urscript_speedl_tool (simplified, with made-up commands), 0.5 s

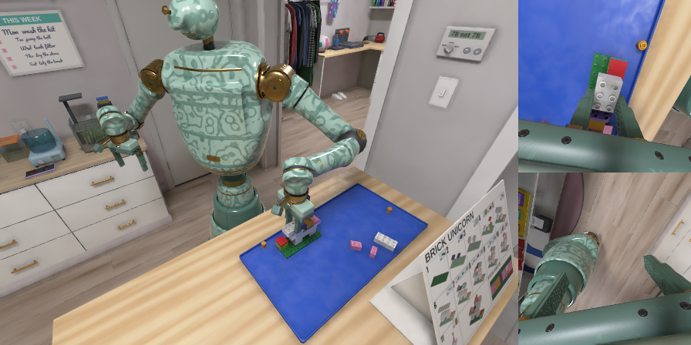R -538 538 796, 1 100 3, -95 0 32, 110. L 89 581 497, 0 100 0, -56 0 83, 30. Base. Camera 686, -2 60 80, 100 3 0

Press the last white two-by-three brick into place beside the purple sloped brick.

right: speedl(in_tool([0.000, 0.000, 0.000, 0.00, 0.00, 0.00]), a=5)
right: rq_move(0)
left: speedl(in_tool([0.000, 0.000, -0.016, 0.00, 0.00, 0.00]), a=5)
left: rq_move(255)
set_base([0.000, 0.000, 0.000])
